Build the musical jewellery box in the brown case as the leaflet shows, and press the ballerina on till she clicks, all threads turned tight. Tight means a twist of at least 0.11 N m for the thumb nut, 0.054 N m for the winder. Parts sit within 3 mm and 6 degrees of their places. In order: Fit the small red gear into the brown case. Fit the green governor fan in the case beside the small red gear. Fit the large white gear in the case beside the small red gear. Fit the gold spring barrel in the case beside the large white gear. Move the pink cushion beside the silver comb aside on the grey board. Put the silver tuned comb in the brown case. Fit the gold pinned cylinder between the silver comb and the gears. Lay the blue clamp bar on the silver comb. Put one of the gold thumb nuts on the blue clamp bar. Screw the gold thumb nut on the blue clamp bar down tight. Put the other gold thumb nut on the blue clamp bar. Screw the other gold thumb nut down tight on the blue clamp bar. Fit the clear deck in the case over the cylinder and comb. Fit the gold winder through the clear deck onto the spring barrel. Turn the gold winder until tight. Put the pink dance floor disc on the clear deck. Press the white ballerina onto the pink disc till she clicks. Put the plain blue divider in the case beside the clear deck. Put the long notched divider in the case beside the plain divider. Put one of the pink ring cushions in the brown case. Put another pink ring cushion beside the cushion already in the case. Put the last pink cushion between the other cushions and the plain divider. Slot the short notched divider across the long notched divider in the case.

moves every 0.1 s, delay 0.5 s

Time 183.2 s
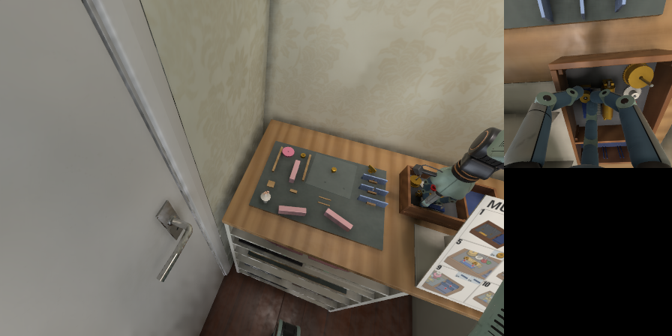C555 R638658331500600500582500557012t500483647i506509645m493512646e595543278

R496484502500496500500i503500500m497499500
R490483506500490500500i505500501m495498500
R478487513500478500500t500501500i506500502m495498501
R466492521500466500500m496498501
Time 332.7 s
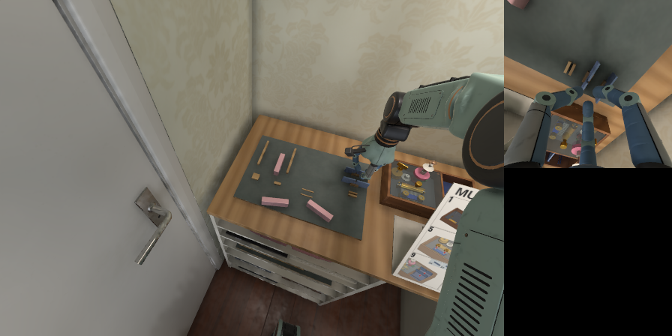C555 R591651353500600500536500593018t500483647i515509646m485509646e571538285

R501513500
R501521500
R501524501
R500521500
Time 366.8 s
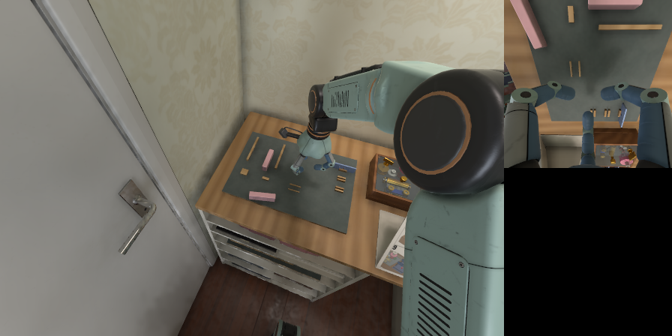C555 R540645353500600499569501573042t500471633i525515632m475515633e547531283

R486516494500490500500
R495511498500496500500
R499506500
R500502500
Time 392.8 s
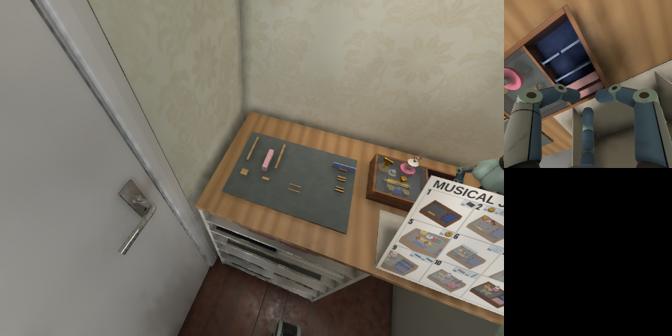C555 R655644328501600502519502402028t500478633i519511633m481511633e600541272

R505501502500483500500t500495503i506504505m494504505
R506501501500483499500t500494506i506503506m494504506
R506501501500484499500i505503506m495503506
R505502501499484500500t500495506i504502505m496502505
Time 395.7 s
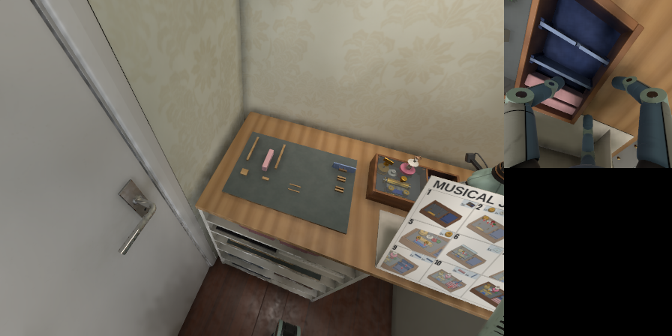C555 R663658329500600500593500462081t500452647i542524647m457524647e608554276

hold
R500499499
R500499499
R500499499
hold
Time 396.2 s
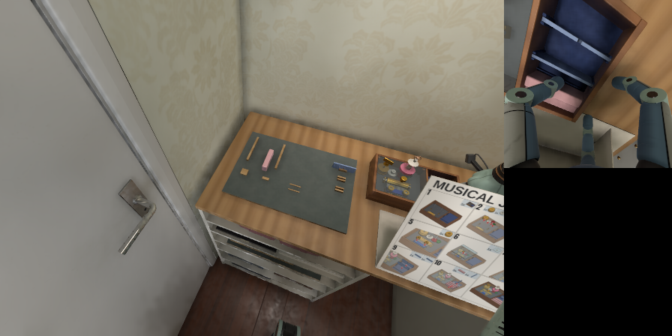C555 R663658328500600500593500463082t500451647i542524647m457524647e608554276

R499500499
hold
hold
R500500499
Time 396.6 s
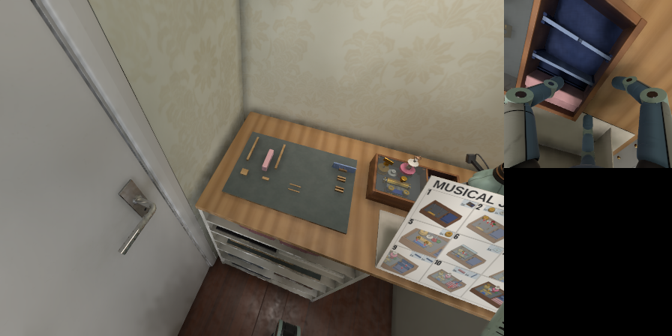C555 R663658328500600500593500463082t500451647i542524647m457524647e608553276

hold
hold
hold
hold
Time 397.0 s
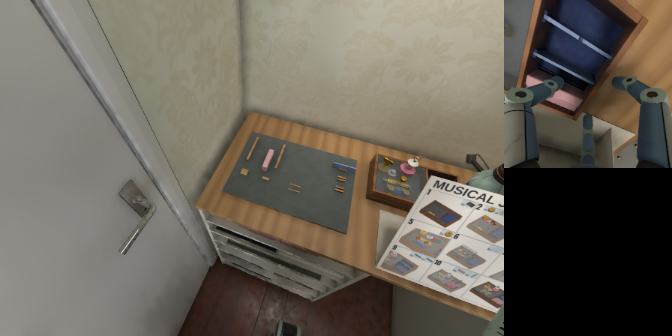C555 R663658328500600500593500462082t500451647i542524647m457524647e608553276

R499499499
R499498499
R500498499
hold
Rt500500499
hold
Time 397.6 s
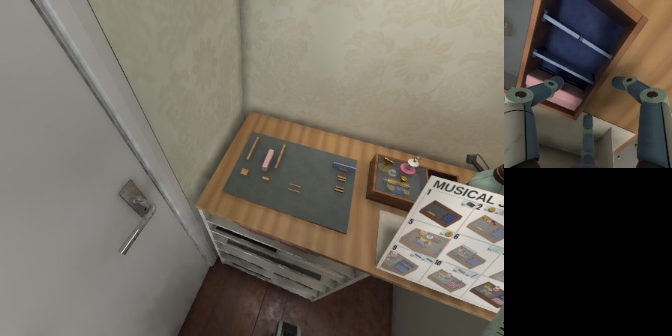C555 R663658328500600500593500462082t500451647i542524647m457524647e607553275

Rt500501500
Rt500501500
hold
R500500501
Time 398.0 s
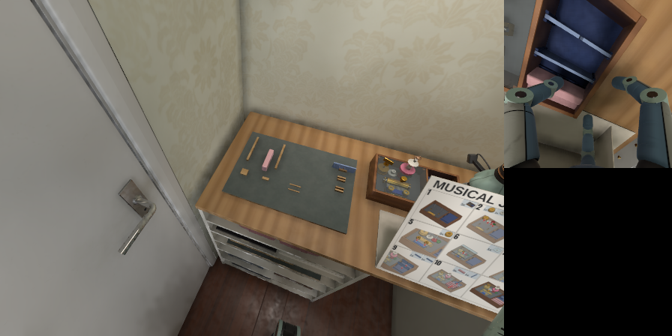C555 R663657327500600500593500462082t500451647i542524647m457524647e607552275

R500501502
R501502503
R502503504t500500501
R502503504
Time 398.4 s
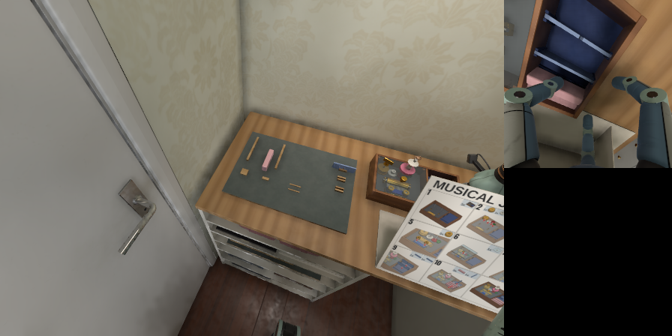C555 R663657327500600500593500462082t500451646i542524647m457524647e607552275

R501503503499500500500
R500502502
hold
hold
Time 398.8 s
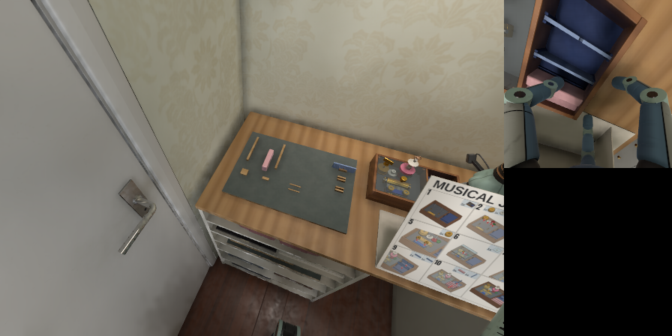C555 R663658328500600500593500462082t500451646i542524647m457524647e608553276

R500494500
R500486500
R498473500
R492464502t500501500i499499500m501499500
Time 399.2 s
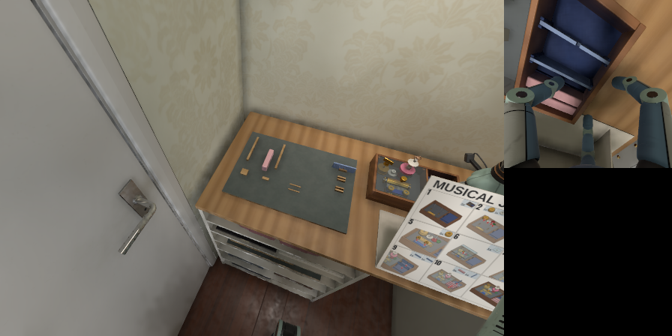C555 R663659330500600499593500463082t500451647i542524647m457524647e608555277

R478462508i499500500
R463467514m501500500
R452478518t500505499i494497499m506497499
R446489520t500503500i497498500m503499500
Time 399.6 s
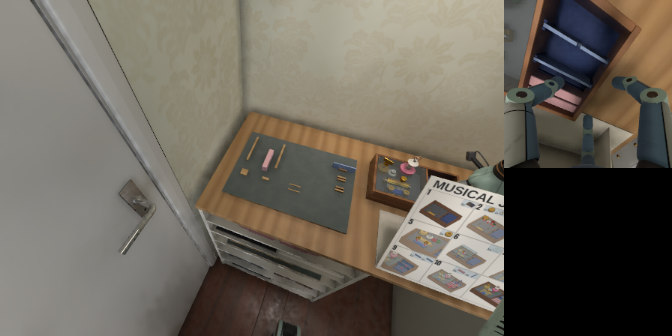C555 R663656330500600499593500463082t500451647i542524647m457524647e608554276

R445496520t500505499i494496499m506497499
R444499520t500501500i500499500m501500500
R444500521
R444500520t500501500i500501500m500499500
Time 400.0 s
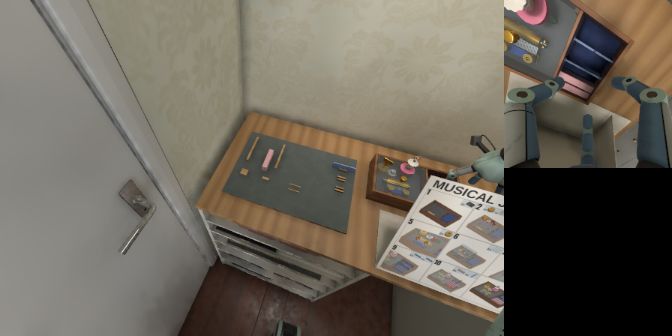C555 R654641333500600500593500462080t500452647i542524647m458524647e600544275

R444500520t500504499i495498499m505497499
R444500520t500503497i498499497m502499497
R444500521t500503499i496497499m504498499
R445500519t500501496i500500496m500500496
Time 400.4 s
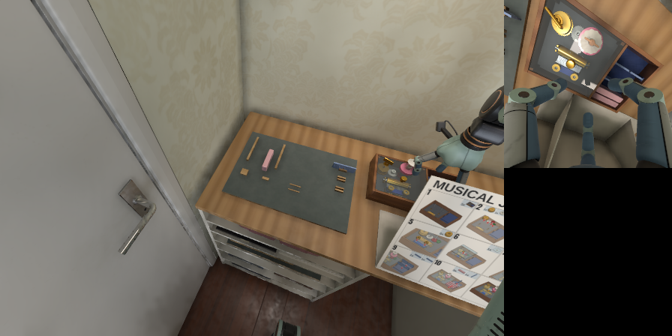C555 R631638342500600499593499463070t500457646i537521646m463522646e588537277

R444500518t500502499i497498499m503498499
R444500518t500500497i499500495m501499495
R443500517501500501500t500501499i499500500m500500499
R443500516t500504499i496497499m504497499
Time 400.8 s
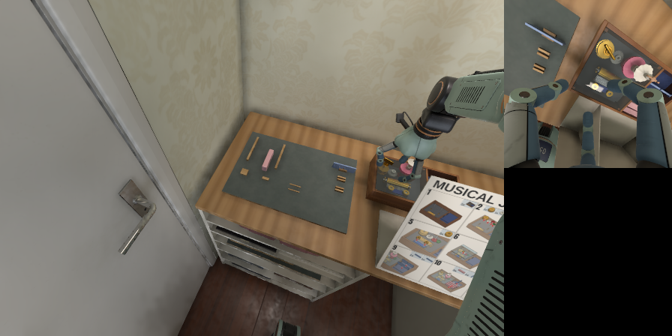C555 R607638350501600499593499463064t500459645i534520645m466520645e577534280

R443500515t500503496i499499496m501499496
R443500515t500502498i499499499m501499499
R442500514t500503499i496498498m504498498
R443501513t500500498i498499494m502499494
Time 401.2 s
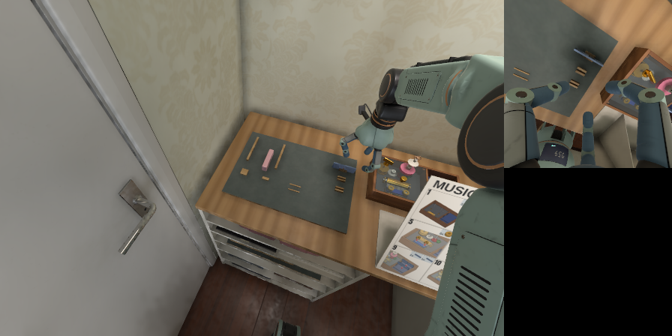C555 R579638360501600499593499463059t500461642i532518641m468518641e564535285

R442502513t500502495i499500495m502499495
R444505512t500502494i500500495m500500495
R449513511i499499498m501500498
R457521510t500502498
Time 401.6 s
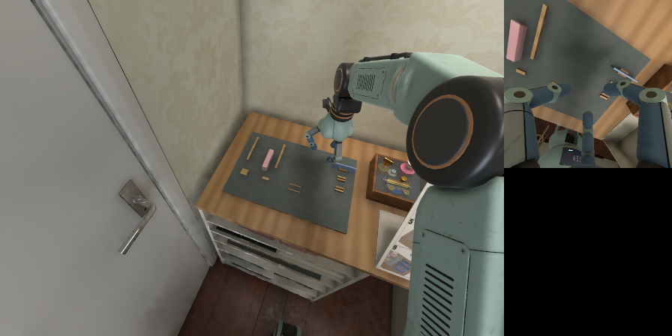C555 R558638366500600500593500463054t500464639i530517639m470517638e556538288

R471526507t500502500i501500500
R484526503i497498498m505497498
R493521501t500502499i499500500m501499500
R498513501t500501499i495498498m503498499
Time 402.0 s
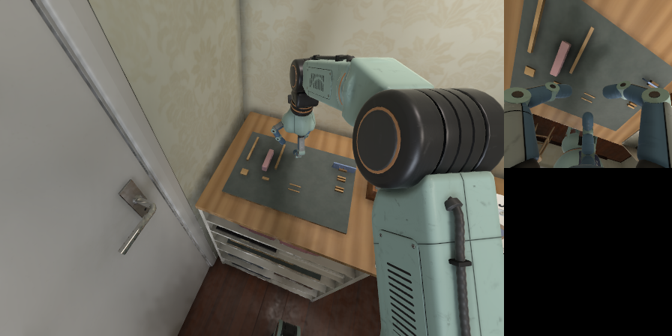C555 R533639371500600500593500462049t500467635i528516634m473516634e544544292

R501506500i500501500m498501501
R501502500t500501499i497498499m502499499
Rt500500501i502501501m498501501
Rt500500501
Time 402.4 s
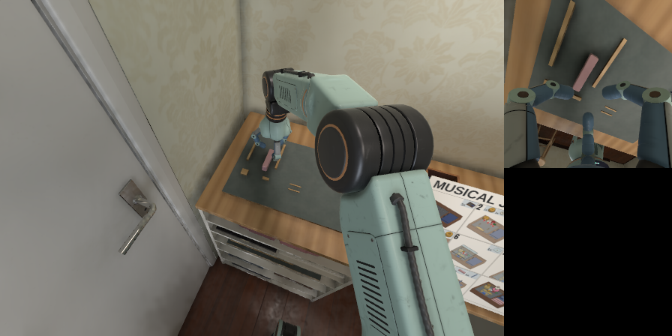C555 R519649374500600499593500463045t500469634i527515633m474515632e537553297

R500501500t500499500
R500506501500499500500
R500513501
R499519501
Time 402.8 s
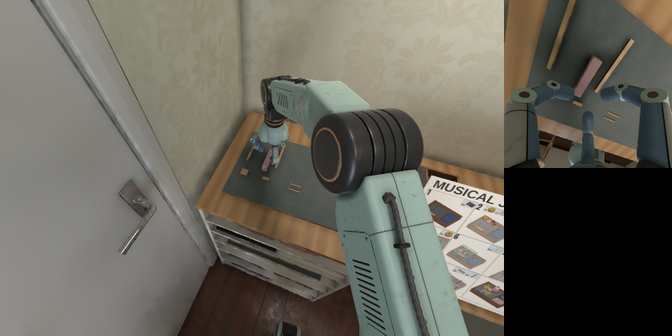C555 R519653375500600500593500463041t500470632i524514632m476514632e536555298

R499523501
R500520501
R500513501
R500506500
hold
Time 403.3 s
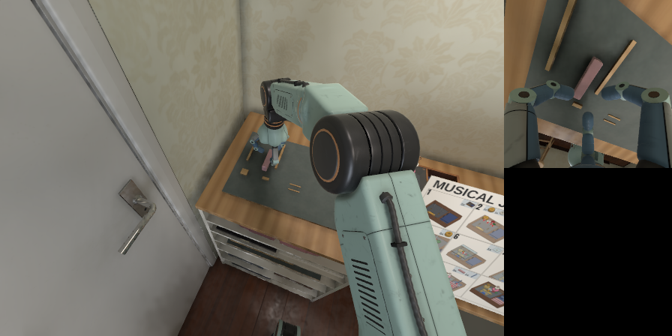C555 R519657375500600500593500463044t500470632i526515632m474515633e536558299

hold
Rt500503500i496498500m504498500
hold
Rt500505500i496498500m504498500
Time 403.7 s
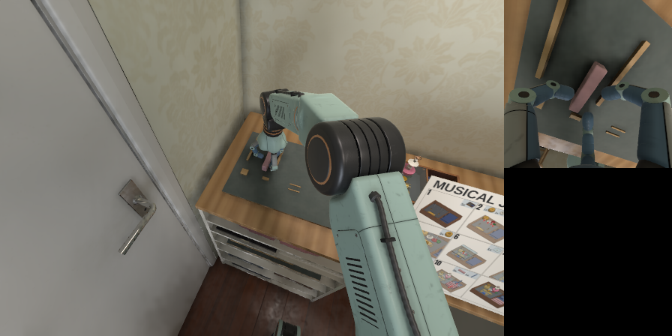C555 R519664375500600500593500463044t500469632i526515632m474515633e536561300

Rt500505500i496497500m504497500
Ri496497500m504497500
Rt500503500i496497500m504497500
Rt500503500i496498500m505498500
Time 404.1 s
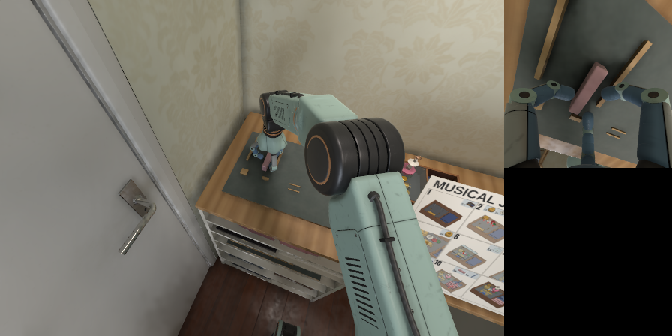C555 R519664375500600500593500463039t500472632i523514632m477514633e536561300

Rt500503500i496498500m505498500
Rt500504500i496498500m505498500
Rt500499500i496498500m504497500
Ri498499500m504497500
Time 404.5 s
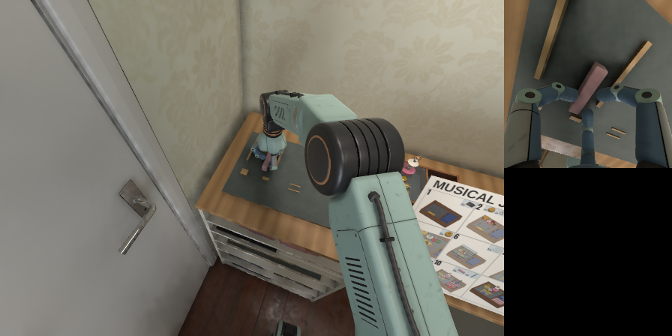C555 R519664375500600500593500463029t500476632i519511632m481511633e536561300

Ri501500500m505497500
Rm505497499
Rm505497499
Rm505496499
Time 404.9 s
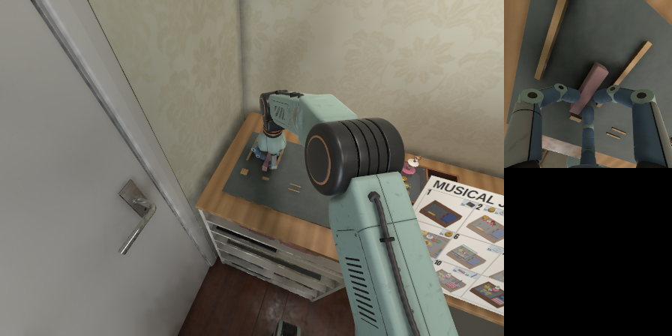C555 R519664375500600500593500463021t500479633i515509633m486509633e536561300

hold
Rm505496499
Rt500504499i497498498m503497497
Rt500506498i495497497m504496495
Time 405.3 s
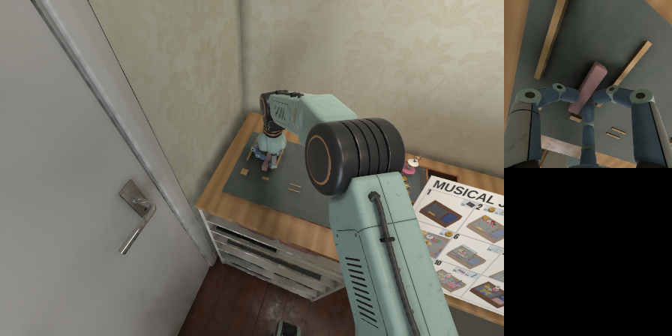C555 R519664375500600500593500463019t500477633i515509633m490507633e536561300

hold
hold
R500494500t500506498i498498499
R501485500t500506497i498498498m503494496
